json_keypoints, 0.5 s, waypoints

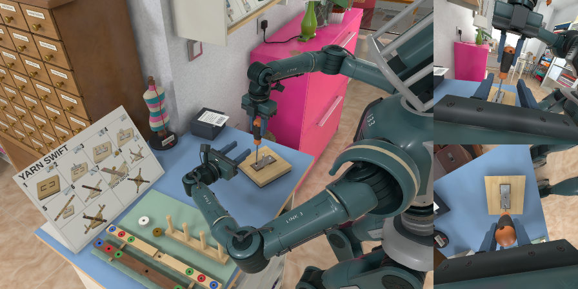R 461 68 207, 1 1 -100, -100 7 0, 33. L 467 160 180, -9 -100 2, -100 9 0, 50. Base. Camera -50 834 909, 52 -57 -64, -77 -64 -6
{"right": {"points": [460.2, 66.8, 327.0, 487.2, 66.4, 207.2, 434.4, 70.0, 206.9]}, "left": {"points": [477.9, 279.1, 177.6, 432.3, 162.8, 180.3, 502.0, 156.5, 180.2]}, "base": [0.0, 0.0, 0.000]}

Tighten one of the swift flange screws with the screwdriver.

{"right": {"points": [463.3, 65.2, 332.7, 469.7, 74.9, 212.9, 456.1, 60.0, 212.6]}, "left": {"points": [477.6, 279.4, 178.1, 431.8, 163.1, 180.8, 501.6, 156.8, 180.7]}, "base": [-0.1, 0.0, 0.000]}
